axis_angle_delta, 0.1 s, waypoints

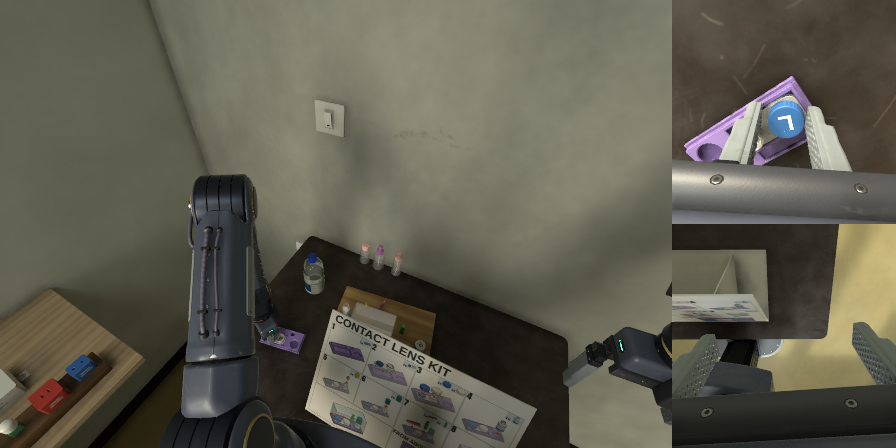R 338 -277 1121, 0 0 -100, 0 -100 0, 110. L 348 389 739, 0 0 -100, 52 85 0, 36. Base. Camera 48 34 1588, 66 29 -69, 40 -91 0

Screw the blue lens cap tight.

right position: 0.0 0.0 0.0
left position: 0.1 0.1 0.0; rotation: 0.04 -0.13 -0.99 0.5; gripper: 1.9
base: 0.1 0.0 0.0
